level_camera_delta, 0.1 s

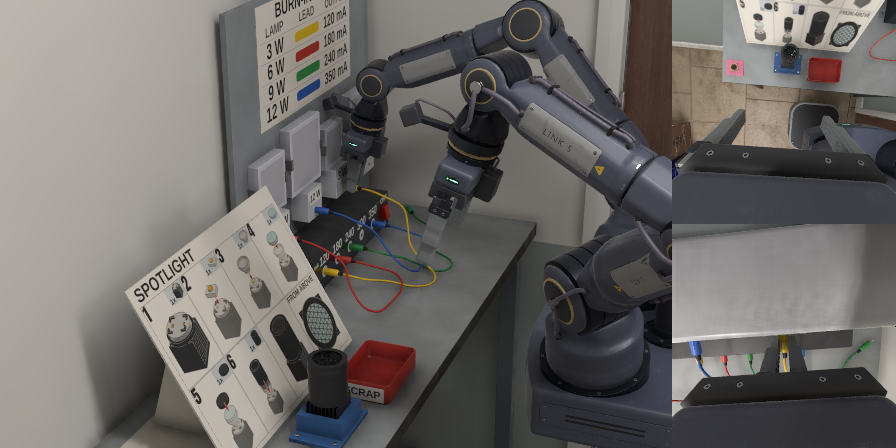R 17 796 2075, -22 97 9, 39 0 92, 12. L 124 585 1329, -27 95 12, 40 0 92, 110. Base. Camera 926, -1 39 92, 100 2 0

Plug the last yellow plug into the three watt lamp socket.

R491500504501500501488 L500500500 B500500500
